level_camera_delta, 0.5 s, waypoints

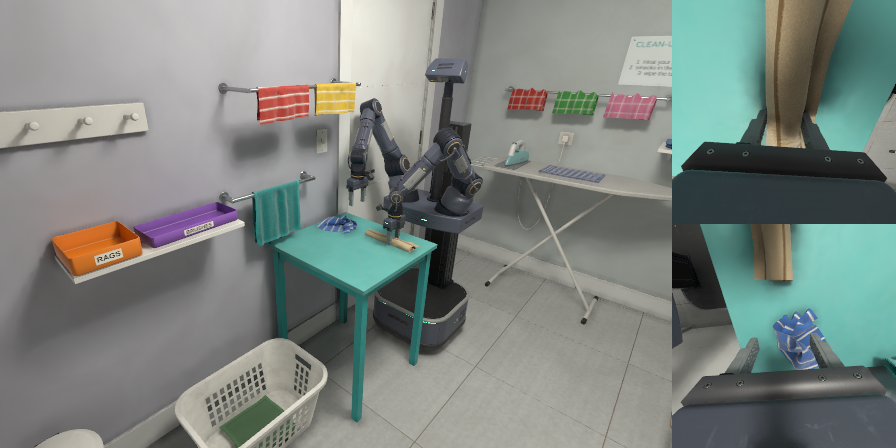R 110 643 1751, 0 100 0, -70 0 -72, 74. L 275 779 1590, 0 100 0, 70 0 71, 48. Base. Camera 796, 0 40 92, 100 -1 0

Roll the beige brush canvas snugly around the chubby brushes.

R500500499500501500500 L500492500500500501498 B500500500
